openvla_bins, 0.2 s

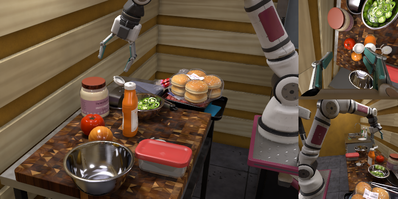R -118 -132 1151, -37 81 45, 91 41 2, 87. Camera 691, 2 -90 -43

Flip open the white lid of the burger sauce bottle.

139 106 115 127 128 128 244
